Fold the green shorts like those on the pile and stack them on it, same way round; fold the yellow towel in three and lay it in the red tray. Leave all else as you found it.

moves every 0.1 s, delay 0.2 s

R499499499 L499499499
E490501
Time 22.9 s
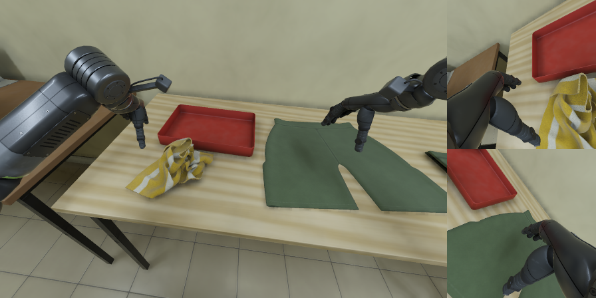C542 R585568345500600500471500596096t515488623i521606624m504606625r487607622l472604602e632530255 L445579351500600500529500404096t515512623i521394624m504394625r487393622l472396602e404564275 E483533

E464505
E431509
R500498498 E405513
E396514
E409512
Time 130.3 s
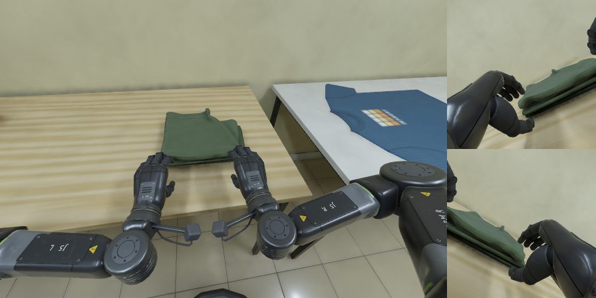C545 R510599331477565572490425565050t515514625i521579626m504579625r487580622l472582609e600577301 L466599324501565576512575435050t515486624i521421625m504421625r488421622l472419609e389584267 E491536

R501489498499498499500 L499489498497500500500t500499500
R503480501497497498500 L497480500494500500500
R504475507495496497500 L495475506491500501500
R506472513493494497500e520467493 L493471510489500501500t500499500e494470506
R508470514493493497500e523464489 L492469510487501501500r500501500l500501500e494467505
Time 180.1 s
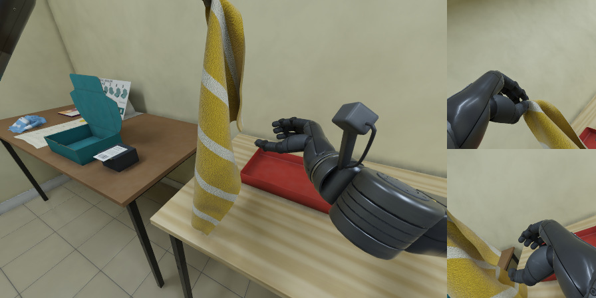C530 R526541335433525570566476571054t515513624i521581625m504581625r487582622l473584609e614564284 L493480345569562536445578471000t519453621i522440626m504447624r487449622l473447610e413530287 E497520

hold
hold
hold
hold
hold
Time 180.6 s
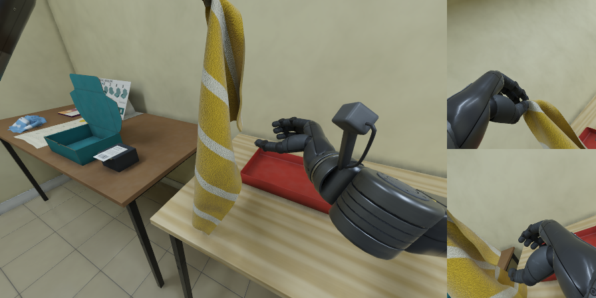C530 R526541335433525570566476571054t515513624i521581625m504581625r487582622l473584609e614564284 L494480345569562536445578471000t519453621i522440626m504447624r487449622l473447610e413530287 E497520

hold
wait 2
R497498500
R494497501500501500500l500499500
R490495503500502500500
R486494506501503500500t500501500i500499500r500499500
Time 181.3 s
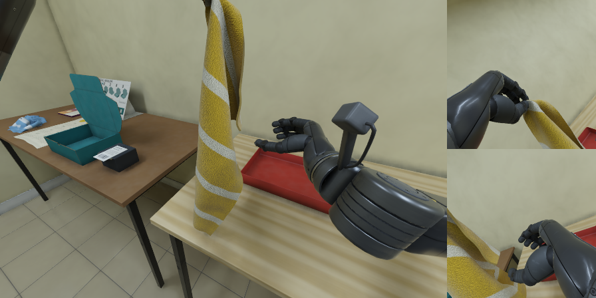C530 R526541336433525570566476571054t515513624i521581625m504581625r487582622l473584609e614564285 L494480345569562536445578471000t519453621i522440626m504447624r487449622l473447610e413530287 E497520

R482493508501504500500t500501500
R481493509500504500500e475492519
R482493509500504500500m500499500
R485493509500504500500
R488495509500504500500
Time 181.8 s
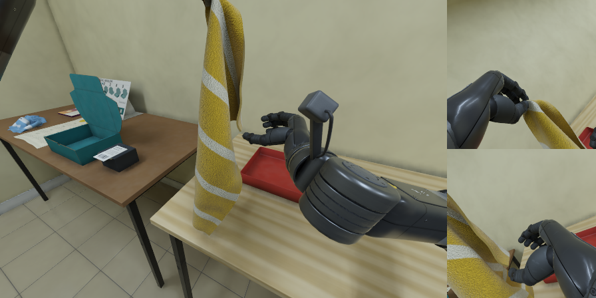C530 R519538339437525574570476568053t515513624i521581626m504581625r487581622l473583609e604562292 L493480345569562536445578471000t519453621i522440626m504447624r487449622l473447610e413529287 E497520

R490495510500504500500r500499500l500499500
R493497510500504500500i500499500m500499500
R495498510500503500500i501500500m500499500r500498500l500498500
R497498511500502500500t500507500i500497500m500498500r500494500l500494500
R498498511501502500500t500502500i500498500r500498500l500498500
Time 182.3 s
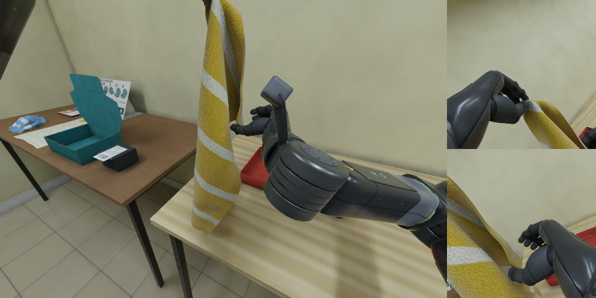C530 R514536345442525578574476563052t515513624i521580626m504580625r487581622l473583609e594560298 L494480345569562536445578471000t519453621i522440626m504447624r487449622l473447610e413529287 E497520

R498498512501502500500t500506500i500496500m500498500r500495500l500495500e496498502
R498499512500502500500t500499500i500499500r500501500l500501500e496497502
R499498511500502500500l500501500
R500499509
R500498506500501500500
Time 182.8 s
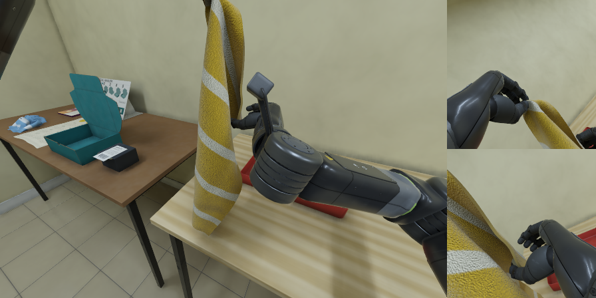C530 R512536351445525580576476560044t515518624i521577626m504578625r487576622l473578609e592559299 L493480345569562536445578471000t519453621i522440626m504447624r487449622l473447610e413529286 E497520

R500499503
R500499501
hold
hold
hold
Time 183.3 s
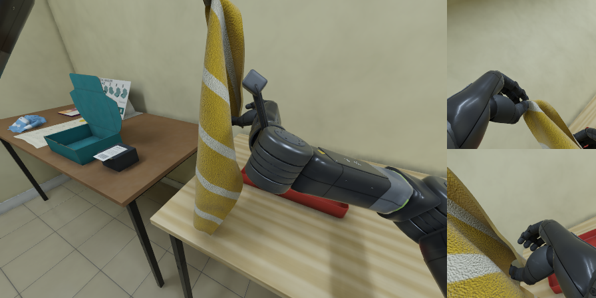C530 R512536355446525581577476559046t515516624i521577626m504578625r487578622l473580609e591559300 L493480345569562536445578471000t519453621i522440626m504447624r487449622l473447610e413529286 E497520

Rt500503500i500498500m500499500r500495500l500495500
Rt501515498i500492499m500496499r500494500l500494500
Rt500504500i500497500m500499500r500497500l500497500
Rt501516497i500491499m500494499r500496500l500496500
R499499499t500496501i500500501m500499501r500500499l499500500
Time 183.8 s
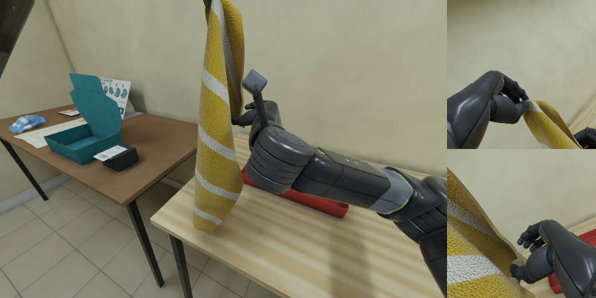C530 R512536355446525581577476559036t515524624i521573625m504576625r487573622l473575609e591559300 L494480345569562536445578471000t519453621i522440626m504447624r487449622l473447610e413529286 E497520

Rt500502500i500498500m500499500r500497500l500497500
R499499498t500508498i500494499m500497500r500495500l500496500
R499499498t500498500i500499500m500499500r500498500l500498500
Rt500508498i500494499m500497499r500496500l500496500
R499499499t499495502i500501501m500499501r500499500l500499500
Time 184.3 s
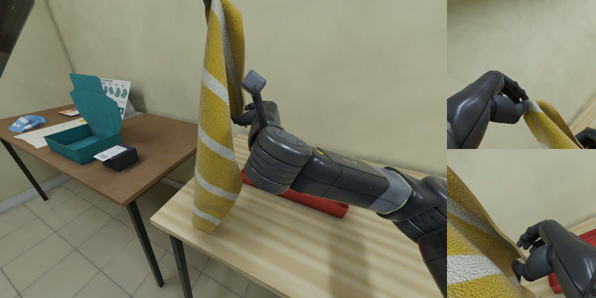C530 R512536355446525581577476559024t516531623i521567625m504572625r487569622l472571609e590559300 L494480345569562536445578471000t519453621i522440626m504447624r487449622l473447610e413529286 E497520

R499499499t500500501i500497500m500496500r500497500l500497500
Rr500498500
R499499499m500495500
Rt501508498i500496499m500498499r500496500l500496500
Rt501517495i500491498m500496499r500496500l500496500
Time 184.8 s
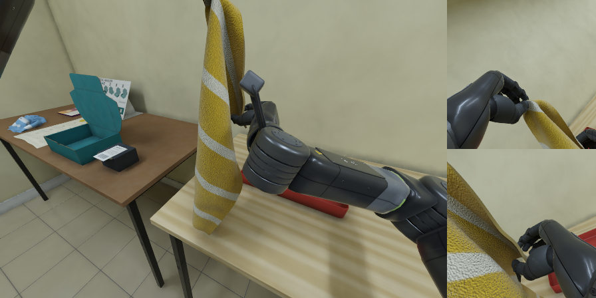C530 R512536355446525581577476559022t515529624i521565625m504568625r487566621l472568609e590559300 L494480345569562536445578471000t519453621i522440626m504447624r487449622l473447610e413529286 E497520

R500499498t500501500i500498500m500496500r500498500l500497500
R499500498t500505499i500497500m500497500r500497500l501497500
Rt502516493i499491497m500493498r500497500l501497500
R499499499t505534482i499481492m500490496r500496500l500496500
Rt504531482i499482492m500490496r500497500
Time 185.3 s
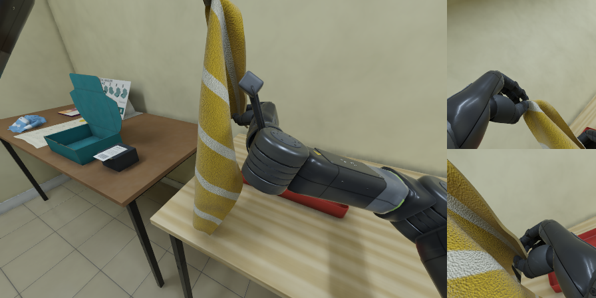C530 R511536354446525581577476559009t516538622i521559625m504563625r487561622l472563609e590560300 L494480345569562536445578471000t519453621i522440626m504447624r487449622l473447610e413529286 E497520

Ri499481492m500492497r500497500l500497500
R499499498t504529483m501492497r500497500
Ri498479491r500497500l500497500
Rt504529483m501492497
R499499499t503529482i497477490m500491496r500498500l500497500
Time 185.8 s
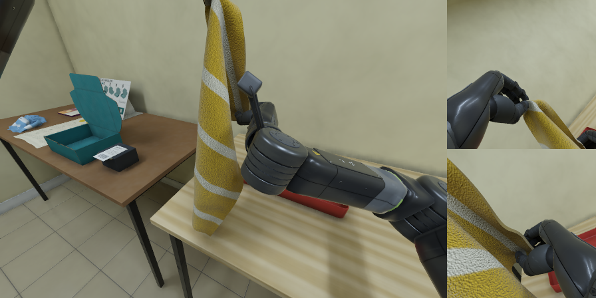C530 R511536354446525581577476559000t517545620i522558624m504557623r487556622l472559609e589560300 L494480345569562536445578471000t519453621i522440626m504447624r487449622l473447610e413529286 E497520

Rt503529482r500498500
Rt503529482m501491497r500498500
Ri498476489l500499500
hold
Rm501491496r500499500l500499500
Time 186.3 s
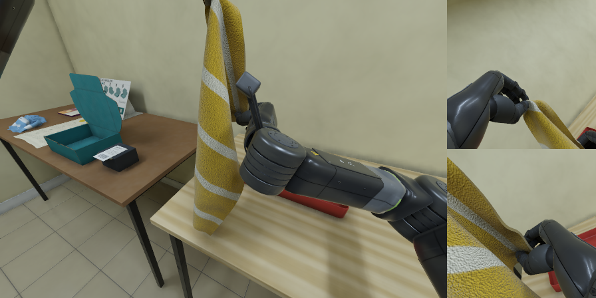C530 R510536354446525581577476559000t516547620i521559625m504556623r487553622l472555609e589560300 L493480345569562536445578471000t519453621i522440626m504447624r487449622l473447610e413529286 E497520

Rt504530481i497476489
hold
hold
hold
Rt504530481i498475489
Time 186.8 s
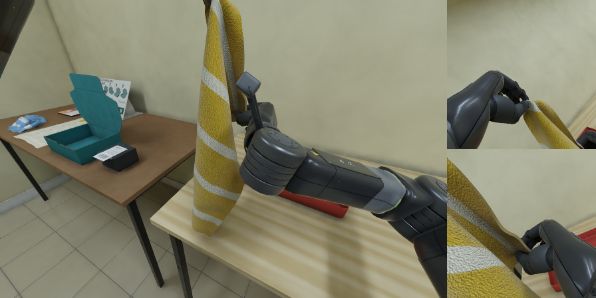C530 R510536354446525581577476559000t517547620i521558625m504556624r487552622l472554609e589560300 L494480345569562536445578471000t519453621i522440626m504447624r487449622l473447610e413529286 E497520

hold
Rm501490496
Rt504531481r500499500l500499500
hold
hold
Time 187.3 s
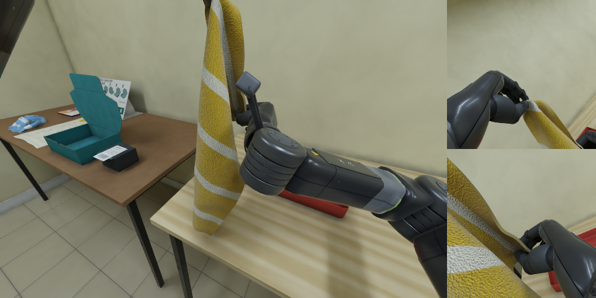C530 R510536354446525581577476559000t518546621i523558626m504556624r487552622l472554609e589560300 L494480345569562536445578471000t519453621i522440626m504447624r487449622l473447610e413529286 E497520

R502498498500500499500t503532480i496475488m500489495r500499500l500499500 L499499498500499500500
R504496498500499497500 L498499498500497500500
R508492497500498493500i496474488 L495500497499494500500e489497493
R512489497500497490500 L493501496499492500500
R514486496501496488500 L490501495498490500500r500501500
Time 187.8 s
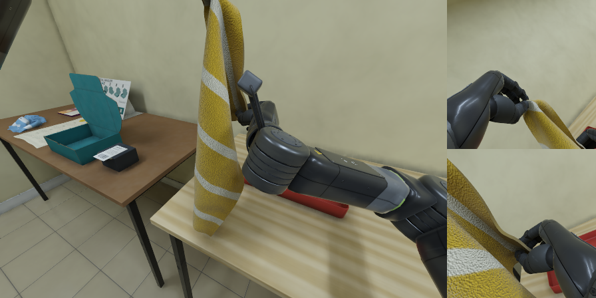C530 R511536354446527580576474559000t518547621i523558626m504555624r487551622l472553609e590559300 L493480345568562538446578470000t519453621i522440626m504447624r487449622l473447610e412529286 E497520

R515484496500495486500t504533480r500499500l500499500 L489501495498488501500
R514483496500495485500e520483488 L488502496498487501500
R513481496500495485500e519481487 L488502496498487501500
R512480496500495485500t504532479i497473487 L488502496498488501500
R511478495500495485500m501489494 L488501495498488501500
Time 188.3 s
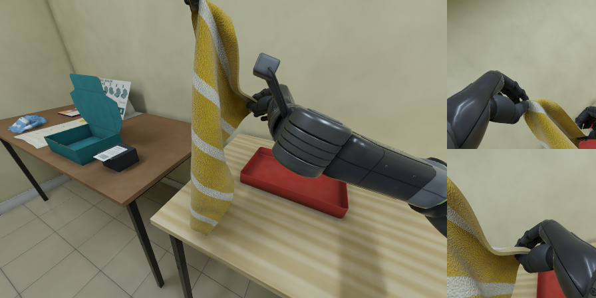C530 R519529353448540576562456565000t518547622i523559626m503555625r487550622l472552609e600551294 L487482344558565549453576456000t519453621i522440626m504447624r487450622l473447610e403526279 E497520

R510478494500495485500t504532479i497472487 L488503496498487501500
R508476495501495485500 L488502496498487500500
R507476495501495485500 L489502496498488501500
R505477494500495485500 L489501496498488501500
R504476494500495485500 L489501497498488501500e495491489
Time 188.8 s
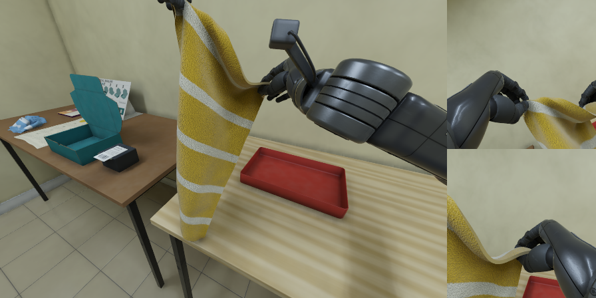C530 R523518351454552572542441569000t517547622i521559626m503554624r487550622l472552609e606543289 L480484343546567558463574444000t519453621i522440626m504447624r487450622l473447610e398523273 E497520

R504475494500496486500 L489501496498488501500
R503475494500496486500e501480492 L489502496498488501500
R501475494500495486500 L490502496498488501500
R501475494500495486500 L490502497499489501500
R499475494501496487500 L490501497499489501500
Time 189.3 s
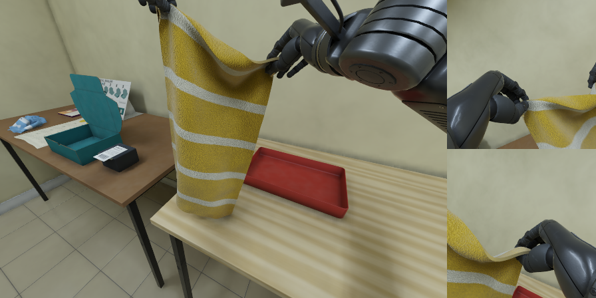C530 R525508349462562569523434572000t517547622i521559626m503554624r487550622l472552609e606536287 L475485342534569563474572436000t519453621i522440626m504447624r488450622l473447610e397519269 E497520

R498476494501496488500 L490501497498489500500
R497477494500496488500 L491501497498490500500
R497476494500496488500 L491502497498490501500
R496476493501496488500m502490495 L492502497498490501500
R495478494501497489500 L492501497499491501500
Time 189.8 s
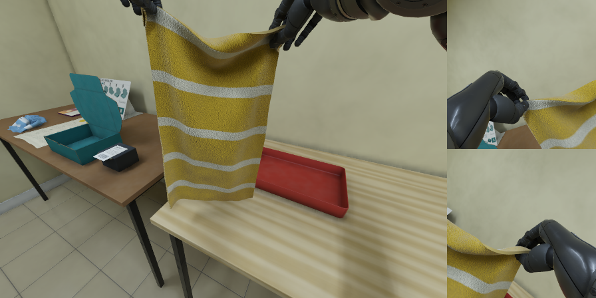C530 R525497346472569566502431573000t517547621i521559626m503554624r487550622l472552609e603527285 L469486341522571567486570430000t519453621i522440626m504447624r487450622l473447610e397516267 E497520

R495481495500497491500 L494500497499492501500e502493495
R496486496500498493500 L495500498499494500500
R498490497 L498500498499496500500
R500495498501499498500
L500499499
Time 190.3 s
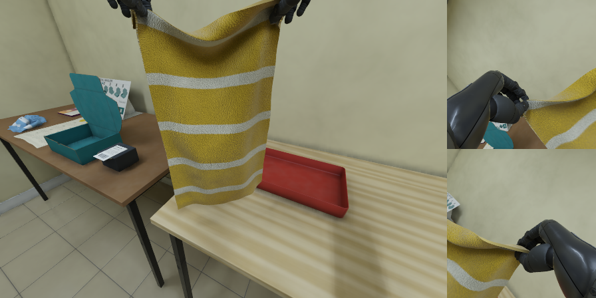C530 R523488344480573566487432572000t518547622i522559626m503554625r487550622l472552609e598519284 L466487340512573567495568427000t519453621i522440626m504447624r487450622l473447610e398513265 E497520

R500499498500500500500
hold
hold
hold
B498497497
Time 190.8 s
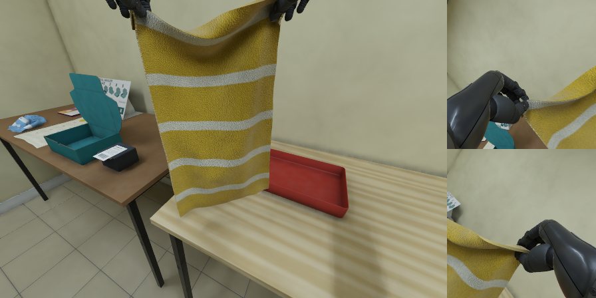C530 R523488344481573566486432572000t518547622i522559626m503554625r487550622l472552609e597519284 L465487340511573567495568427000t519453621i522440626m504447624r487450622l473447610e398513265 E497520

B494490489
B487481478
B481472467
B475464458
B470457451
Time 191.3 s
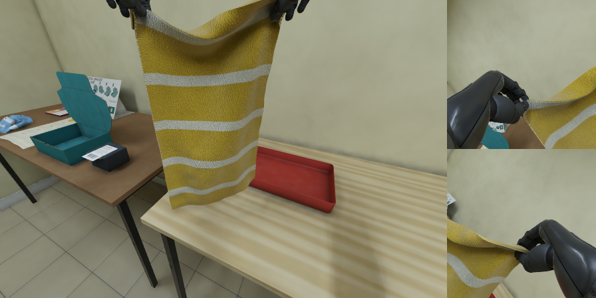C530 R523488344481573565486432572000t518547622i522559626m503554625r487550622l472552609e596518285 L466488340512573567495568427000t519453621i522440626m504447624r487450622l473447610e397513263 E497520

R501499499 B466452444
B464449440
B462447437
B461447437
Rm501489494 B462448439
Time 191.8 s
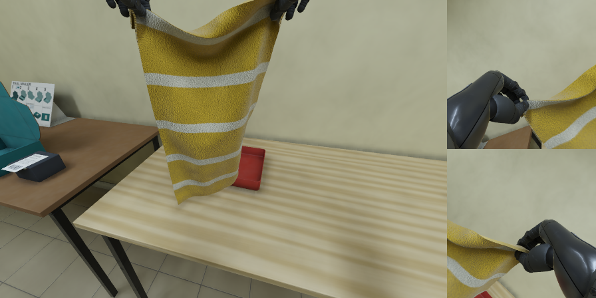C530 R523487344481573566486432572000t518547622i522559626m503554625r487550622l472552609e592518287 L465487340511573567495568427000t519453621i522440626m504447624r487450622l473447610e393513263 E497520

B464450442
B468456447
Rt504533479r500499500 B473462454
Rl501499500 B479469463
B485477474
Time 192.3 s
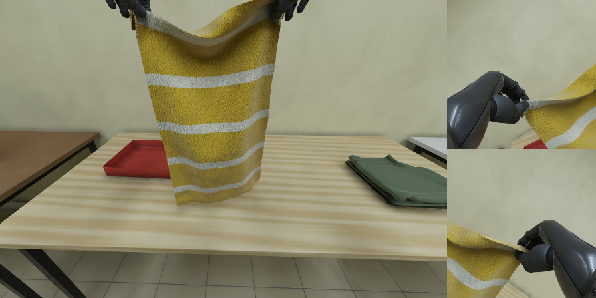C530 R523488344480573566487432572000t518547622i521559626m503553624r487550622l472552609e592519287 L465487340511573567495568427000t519453621i522440626m504447624r487450622l473447610e393513264 E497520

B491486485
hold
hold
hold
hold
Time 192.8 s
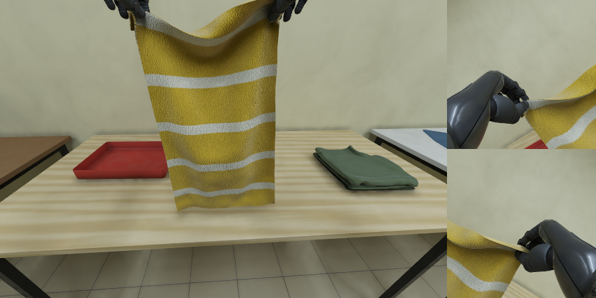C530 R522488344480573566486432572000t518548622i521559627m502553624r487549622l473551609e596518284 L465488341511573567495568427000t519453621i522440626m504447624r487450622l473447610e397513265 E497520

hold
hold
hold
hold
L499499499
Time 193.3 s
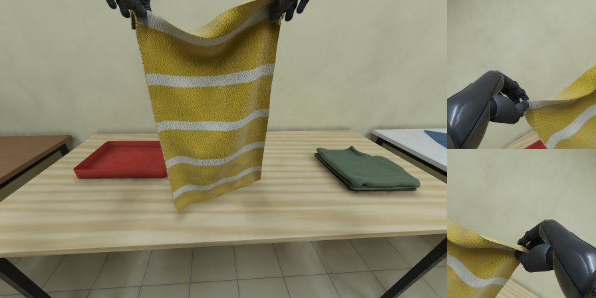C530 R523488344480573566486432572000t518548622i521559627m502553624r487549622l473551609e597519284 L466487340511573567495568427000t519453621i522440626m504447624r487450622l473447610e398513265 E497520

E501502
E505514
E510530
E512537
E509528
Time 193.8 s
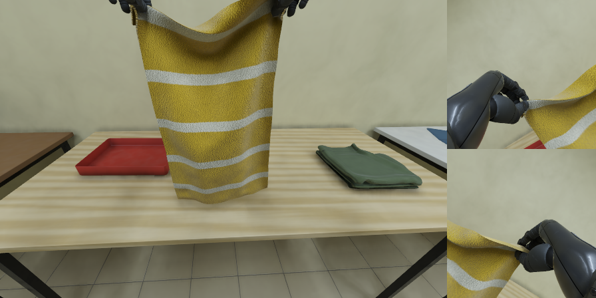C533 R525487344482573566488432572000t518548622i521559627m502553624r487549622l473551609e598518282 L467486341512573567494568427000t519453621i522440626m504447624r487450622l473447610e398512267 E498523

hold
hold
hold
hold
hold
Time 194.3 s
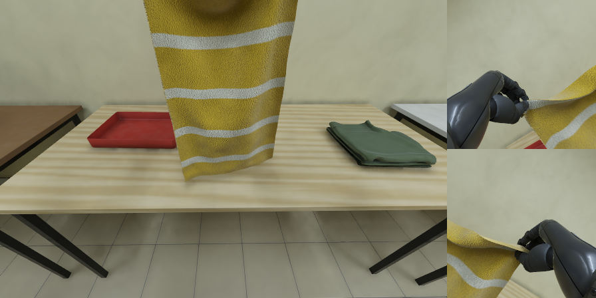C538 R529484344484573566490432572000t518548622i521559627m502553624r487549622l473551609e600515280 L471484343514573567492568427000t519453621i522440626m504447624r487450622l473447610e400510270 E500529

hold
hold
L500499499
R500499500 L500499501
R500500502 L500500503
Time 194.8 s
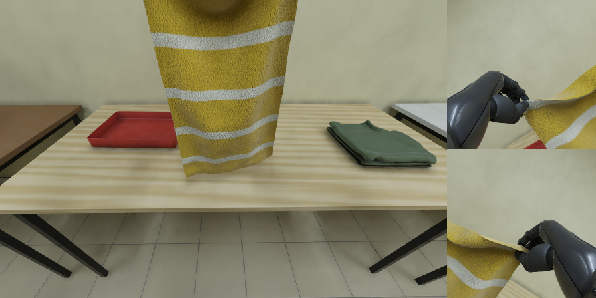C538 R529484344484573566490432572000t518548622i521559627m502553624r487549622l473551609e600515280 L471484343514573567492568427000t519453621i522440626m504447624r487450622l473447610e400510270 E500529

R500501507 L500501507
R501502511 L500502511
R501503515 L499502515
R501503517 L499503517
R500503517499501500500 L500503517
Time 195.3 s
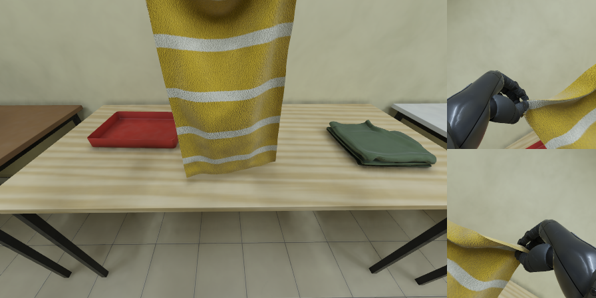C538 R529485348484573566490432572000t518548622i521559627m502553624r487549622l473551609e599516281 L471485347514573566492568427000t519453621i522440626m504447623r488450622l473447610e400511272 E500529

R501503517 L500504517
R501503517 L499503517501499500500
R501503517 L499503518
R500503517 L500503518
R501504517 L500504517e506500505
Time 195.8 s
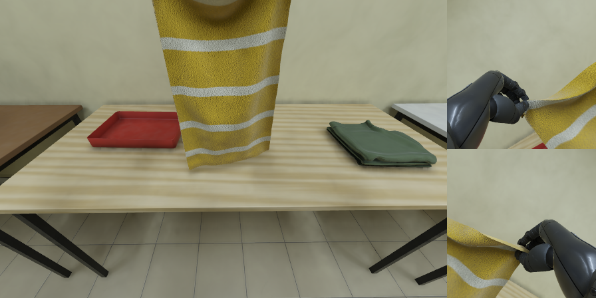C538 R529488358484574566490433573000t518548622i521559627m502553624r487549622l473551609e596518284 L470488357514573567492568427000t519453621i522440626m504447623r487450622l473447610e403513276 E500529

R501503517500501500500 L499504517
R501503517 L499503517
R500502516e493501505 L499503518
R500504517500500500500e495500503 L499503518500499500500
R501503517e493499504 L500503517
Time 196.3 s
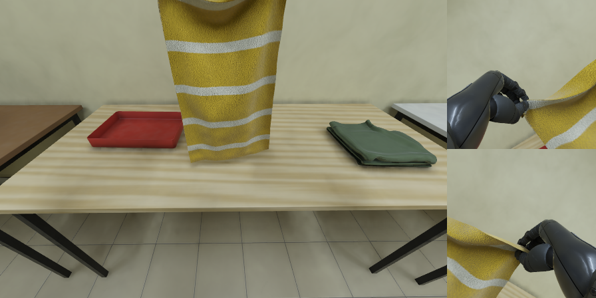C538 R529490366485574565491433574000t518548622i521559627m502553624r487549622l473551609e594520287 L470490366514573567492568427000t519453621i522440626m504447623r488450622l473447610e405514278 E500529

R501503517499501500500e491503506 L500504517
R501503517e490504507 L500503518
R500504517e491502506 L499503518
R500503517 L499504518
R501502517 L500503517
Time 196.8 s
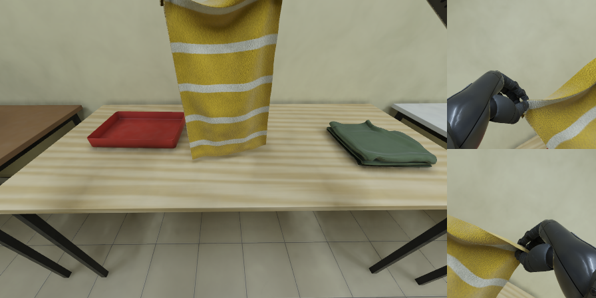C538 R529493376485575564491434575000t518548622i521559627m502553624r487549622l473551609e589521289 L469492376513574567493568427000t519453621i522440626m504447623r487450622l473447610e410515282 E500529

R501503517 L500503517
R501504517 L499503517501499500500
R500503517500501500500 L500504517
R501503517 L499503517
R500502516 L499503517
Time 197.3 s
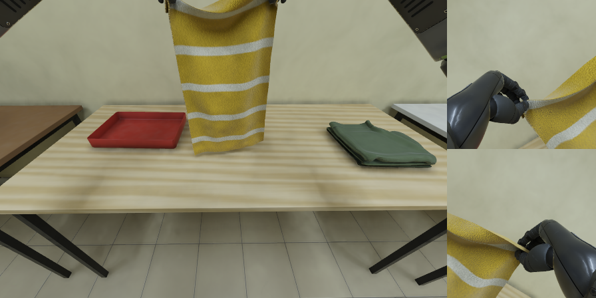C538 R529495385485575564491434575000t518548622i521559627m502553624r487549622l473551609e586522291 L469495385513573567493568427000t519453621i522440626m504447623r488450622l473447610e414517285 E500529

R501503516500500500500 L499503518
R501503517499500500500 L500503518
R501504517 L500503517
R500503515 L500503515500499500500
R500502513 L499502513
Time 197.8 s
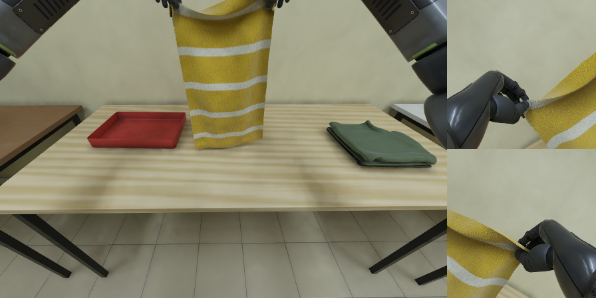C538 R530497394486576563492435576000t518548622i521559627m502553624r487549622l473551609e579522294 L469497395512573567493568427000t519453621i522440626m504447623r488450622l473447610e420519289 E500529

R501500508 L500501509
R501500504 L500500505
R501499501500501499500
hold
hold
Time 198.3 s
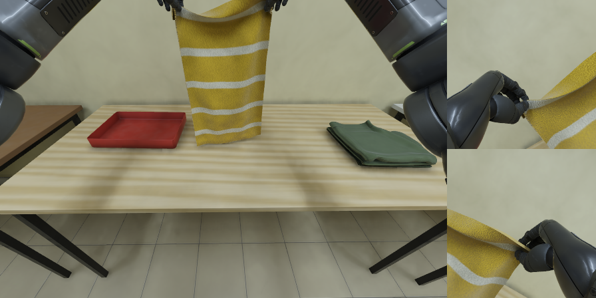C538 R530498399486576563492435576000t518548622i521559627m503553624r487549622l473551609e574522295 L469498400512573567494568427000t519453621i522440626m504447623r488450622l473447610e426520291 E500529

hold
hold
hold
hold
hold
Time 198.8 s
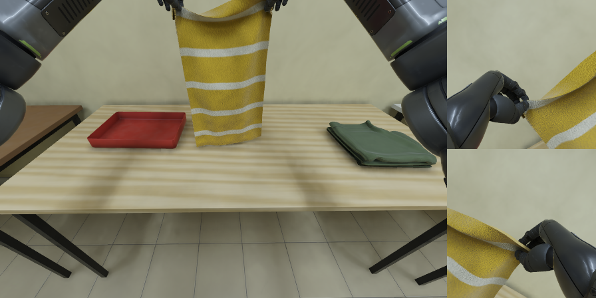C538 R530498400487576563492436576000t518548622i521559627m502553624r487549622l473551609e573522295 L469498400512573567494568427000t519453621i522440626m504447623r488450622l473447610e426520292 E500529

hold
hold
hold
hold
hold
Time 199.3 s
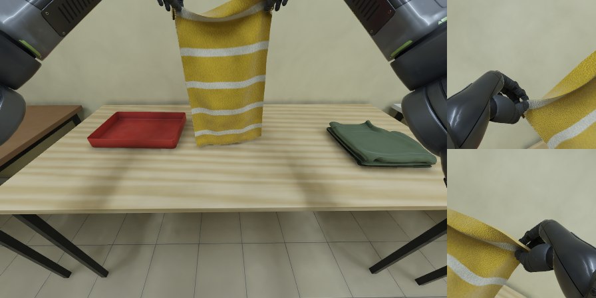C538 R530498400487576563492436576000t518548622i521559627m503553624r487549622l473551609e573522295 L469498400512573567494568427000t519453621i522440626m504447623r488450622l473447610e426520292 E500529

hold
hold
hold
hold
hold
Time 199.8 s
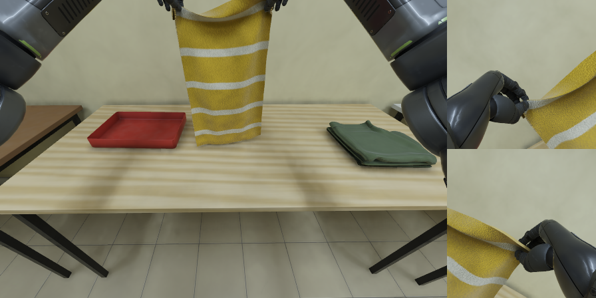C538 R530498400487576563492436576000t518548622i521559627m502553624r487549622l473551609e573522295 L469498400512573567494568427000t519453621i522440626m504447623r488450622l473447610e426520292 E500529

hold
hold
hold
hold
hold
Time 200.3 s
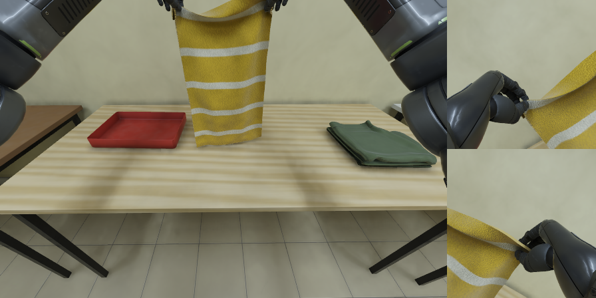C538 R530498400487576563492436576000t518548622i521559627m502553624r487549622l473551609e573522295 L469498400512573567494568427000t519453621i522440626m504447623r488450622l473447610e426520292 E500529

hold
hold
hold
hold
hold
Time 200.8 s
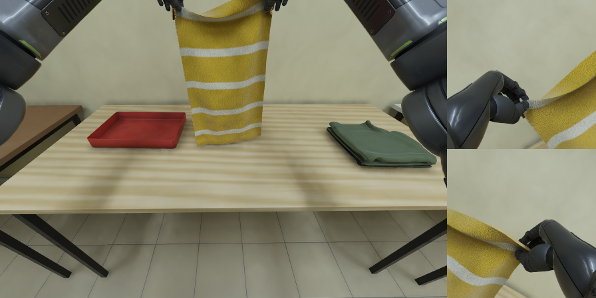C538 R530498400487576563492436576000t518548622i521559627m502553624r487549622l473551609e573522295 L469498400512573567494568427000t519453621i522440626m504447623r488450622l473447610e426520292 E500529

hold
hold
hold
hold
hold
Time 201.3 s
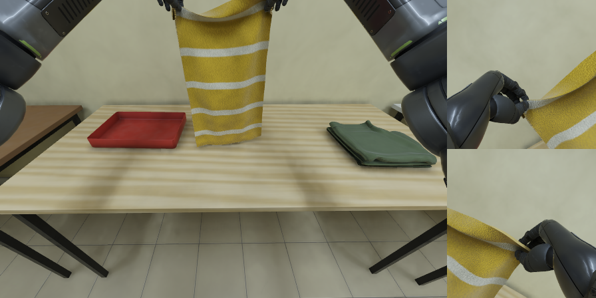C538 R530498400487576563492436576000t518548622i521559627m502553624r487549622l473551609e573522295 L469498400512573567494568427000t519453621i522440626m504447623r488450622l473447610e426520292 E500529

hold
R500500497 L499501497
R500503496 L499503496
R501507495 L499507493498500500500
R502510493 L499510490497500500500
R502513489 L499512487497500500500e486502496
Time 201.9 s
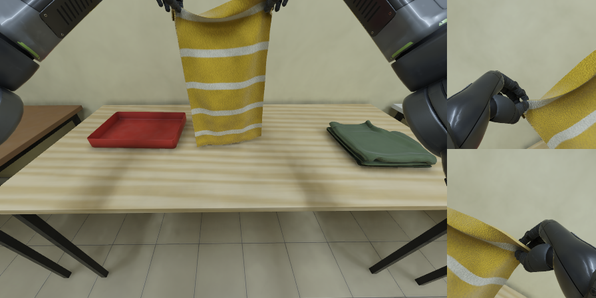C538 R530499399487576563492436576000t518548622i521559627m502553624r487549622l473551609e574522295 L468499400512573567494568427000t519453621i522440626m504447623r488450622l473447610e425520292 E500529

R502515487e520509498 L498514485497500500500
R501515486499500500500 L499514484497501500500
R501513485498499500500 L500513483497501500500
R500514483497499500500 L500514483
R501514483 L500514483498500501500
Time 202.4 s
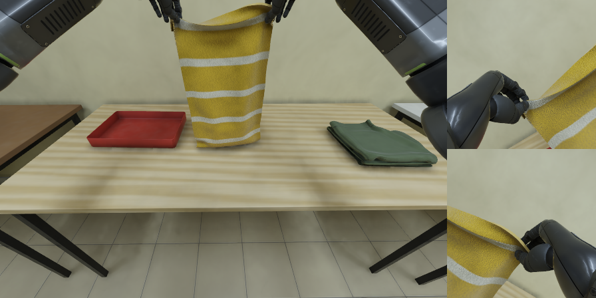C538 R531505395487576563492436576000t518548622i521559627m502553624r487549622l473551609e583526294 L468505394512576563494564424000t519453621i522440626m504447623r488450622l473447610e417521289 E500529

R500514482498500500500 L500514483497500501500
R500514482498500500500 L501514483
R500513482497500500500 L500514483497500500500
R499513484497500499500 L500513484
R499514484497500499500 L500513484497500501500
